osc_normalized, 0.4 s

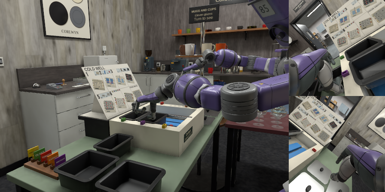R 569 -420 242, 17 -2 -98, 98 -8 17, 22, tips 15 21 124, 15 73 126, 7 44 74, -10 40 66. L 704 115 154, 29 -3 -96, -95 9 -29, 29, tips 16 -17 107, 16 -78 108, 6 -43 74, -10 -40 66. Base. Camera 420 963 426, 30 -93 -19, -95 -30 -2

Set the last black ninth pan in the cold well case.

[0.000, 0.000, 0.000, 0.000, 0.000, 0.000, 0.54, 0.000, 0.000, 0.000, 0.000, 0.000, 0.000, 0.000, 0.000, 0.000, 0.000, 0.000, 0.000, 0.236, 0.414, -0.275, 0.004, 0.001, 0.000, 0.39, 0.000, 0.000, 0.000, 0.000, 0.000, 0.000, 0.000, 0.000, 0.000, 0.000, 0.000, 0.000, 0.000, 0.000, 0.000]
